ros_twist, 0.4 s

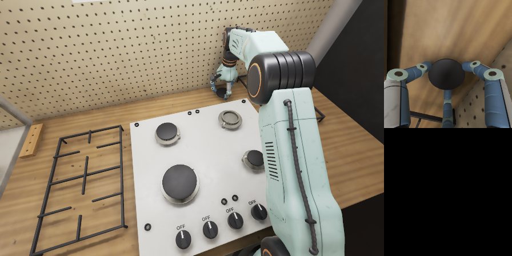R 614 -146 835, 0 0 -100, 99 -14 0, 69, tips 0 -44 146, 35 18 146, -37 21 146. Base. Head -17 53. Camera 65 188 1349, 58 -18 -79, -30 -96 0

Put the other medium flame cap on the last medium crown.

twist: {linear: {x: -0.037, y: 0.015, z: 0.119}, angular: {x: 0.00, y: 0.00, z: 0.00}}
gripper: {position: 0.054}
thumb: {thumb_x: 0.000, thumb_y: 0.000, thumb_z: 0.000}
index: {index_x: 0.002, index_y: 0.002, index_z: 0.000}
middle: {middle_x: 0.001, middle_y: 0.004, middle_z: 0.002}
cmd_vel: {linear: {x: 0.000, y: 0.000}, angular: {z: 0.000}}
head: {pan: 0.00, tilt: 0.00}
